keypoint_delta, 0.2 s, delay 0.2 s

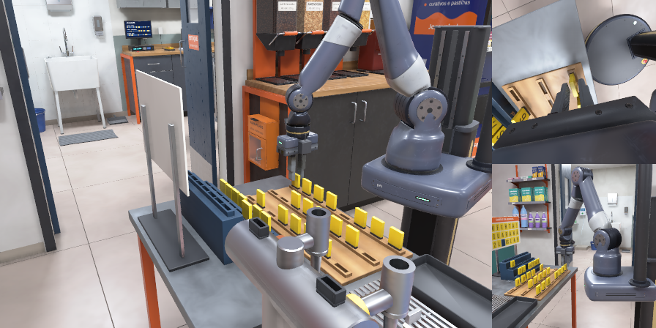R 140 425 1030, 0 100 0, 88 0 48, 20. Base. Camera 1281, 0 35 94, 100 1 0

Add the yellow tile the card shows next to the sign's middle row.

R500500500517500509482500490 B500500500
